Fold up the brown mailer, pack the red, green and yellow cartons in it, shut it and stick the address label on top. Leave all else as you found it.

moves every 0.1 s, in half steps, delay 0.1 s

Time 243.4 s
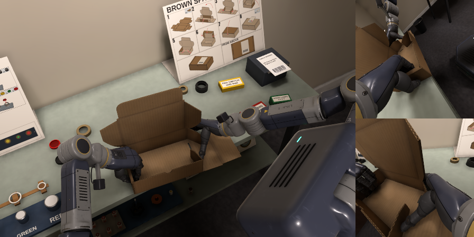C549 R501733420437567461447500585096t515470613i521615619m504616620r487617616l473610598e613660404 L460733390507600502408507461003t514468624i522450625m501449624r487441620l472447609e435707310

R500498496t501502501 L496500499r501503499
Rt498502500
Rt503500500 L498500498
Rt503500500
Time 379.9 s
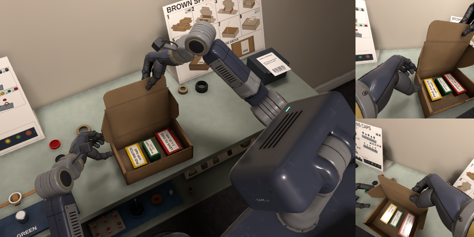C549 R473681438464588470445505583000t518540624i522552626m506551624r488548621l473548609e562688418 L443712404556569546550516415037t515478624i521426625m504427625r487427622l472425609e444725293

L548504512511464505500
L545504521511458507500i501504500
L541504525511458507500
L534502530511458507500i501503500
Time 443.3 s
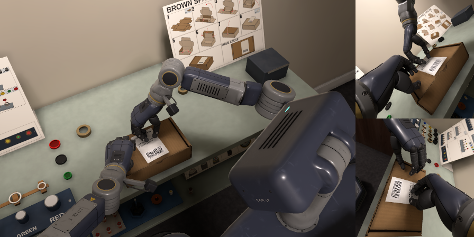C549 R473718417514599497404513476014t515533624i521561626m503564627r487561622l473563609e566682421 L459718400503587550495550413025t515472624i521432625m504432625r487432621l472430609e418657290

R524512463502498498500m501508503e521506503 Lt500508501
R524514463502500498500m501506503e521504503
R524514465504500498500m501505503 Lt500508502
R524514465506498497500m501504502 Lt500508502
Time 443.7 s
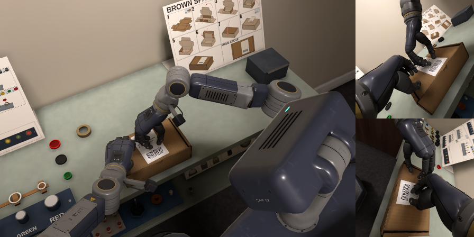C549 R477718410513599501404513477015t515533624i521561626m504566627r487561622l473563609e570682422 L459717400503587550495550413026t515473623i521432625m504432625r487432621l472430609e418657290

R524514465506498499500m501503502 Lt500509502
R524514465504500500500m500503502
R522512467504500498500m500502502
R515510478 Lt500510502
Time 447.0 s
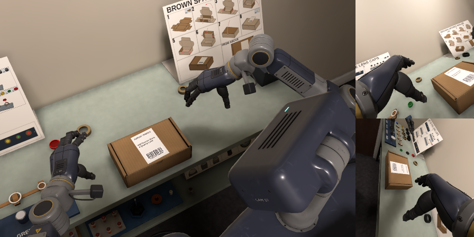C549 R518693429493600505400493507096t515488623i521606624m504606625r487607622l472604602e612684417 L433696386518575563524559423096t515512623i521396625m504394625r487393622l473399604e430655258

hold
hold
hold
hold
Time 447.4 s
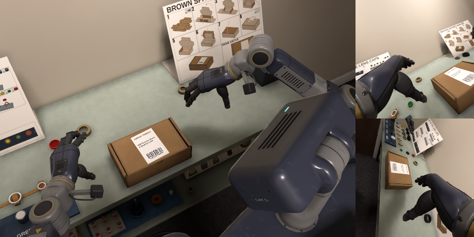C549 R518694429493600505400493507096t515488623i521606624m504606625r487607622l472604602e612684417 L433696386518575563524559423096t515512623i521396625m504394625r487393622l473399604e430655258

hold
hold
hold
hold
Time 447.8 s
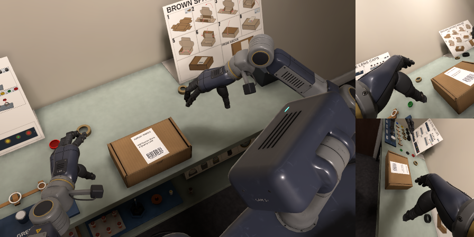C549 R518693429493600505400493507096t515488623i521606624m504606625r487607622l472604602e612684417 L433696386518575563524559423096t515512623i521396625m504394625r487393622l473399604e430655258

done
